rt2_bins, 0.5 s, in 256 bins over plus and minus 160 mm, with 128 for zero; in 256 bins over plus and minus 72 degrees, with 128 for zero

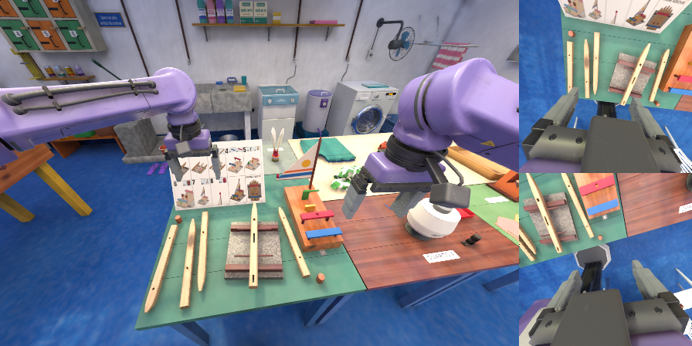R 349 -241 378, 0 0 -100, 0 -100 0, 94. L 509 150 348, 0 0 -100, 5 -100 0, 94. Base. Head -2 39. Camera 136 -3 655, 77 -3 -63, -4 -100 0

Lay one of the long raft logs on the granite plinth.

0 128 128 128 128 128 128 0 121 150 20 127 128 133 109 128 128 128 128 128
